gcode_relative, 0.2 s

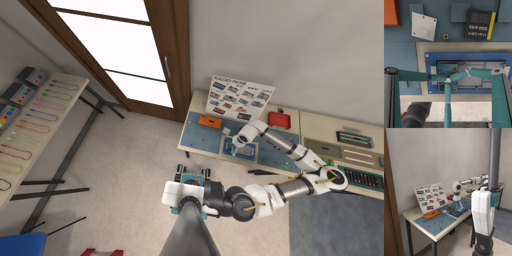R 374 -255 15, 0 0 -100, -57 -82 0, 11, tips 0 -11 167, 10 6 168, -11 6 168. Base. Camera 120 -1 950, 36 6 -93, 15 -99 -1

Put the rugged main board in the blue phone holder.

G91 G1 X0.5 Y0.6 Z-4.8 A1.2 B-0.1 C0.0 S0.0
